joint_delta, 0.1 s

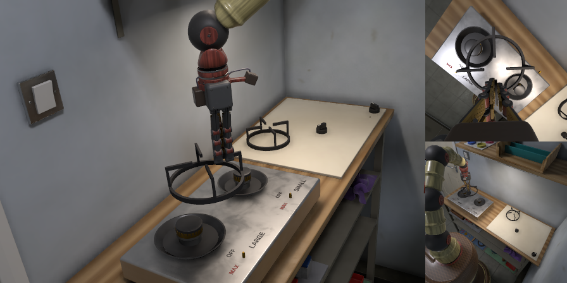R joints -34 28 22 76 -1 55 -12, 589 367 228, -1 -2 -100, 71 -70 1, 5. Torso joints 299. Base. Camera 86 1131 699, 51 -74 -43, -84 -53 -10

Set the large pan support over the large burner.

R460538486457505514536495 B500500500
